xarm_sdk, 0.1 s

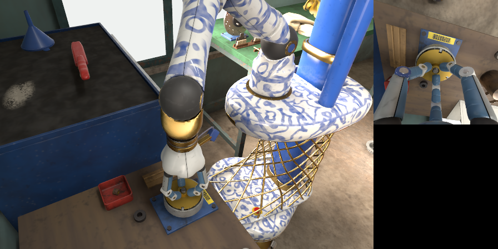R 504 297 865, 0 -1 -100, 16 99 -1, 19, tips 0 -18 146, 15 9 146, -15 9 146. Camera 634 645 1366, -29 -71 -64, -93 37 0
arm.set_servo_cartesian([503.9, 296.6, 864.9, -179.4, -0.2, 170.7])
arm.set_gripper_position(113)
arm.move_thumb(0.0, -17.8, 146.2)
arm.move_index(14.8, 8.8, 145.9)
arm.move_middle(-14.6, 9.4, 146.1)

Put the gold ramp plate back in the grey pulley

arm.set_servo_cartesian([503.9, 296.7, 860.6, -179.4, -0.2, 170.7])
arm.set_gripper_position(24)
arm.move_thumb(0.0, -7.3, 141.6)
arm.move_index(1.7, 2.8, 139.9)
arm.move_middle(-1.0, 1.9, 139.1)
